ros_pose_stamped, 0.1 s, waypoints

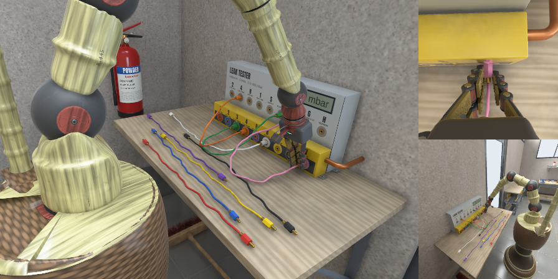R 672 -209 42, 35 -8 -93, -22 -97 0, 14. Base. Camera -175 -527 527, 68 59 -43, 66 -75 4
pose: {position: {x: 0.6717, y: -0.2094, z: 0.0424}, orientation: {x: 0.977, y: -0.111, z: 0.183, w: 0.020}}
gripper: {position: 0.0141}
base: {forward: 0.0000, left: 0.0000, turn_left: 0.000}

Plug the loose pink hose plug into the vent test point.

pose: {position: {x: 0.6702, y: -0.2107, z: 0.0424}, orientation: {x: 0.976, y: -0.114, z: 0.185, w: 0.021}}
gripper: {position: 0.0273}
base: {forward: -0.0004, left: 0.0001, turn_left: 0.000}
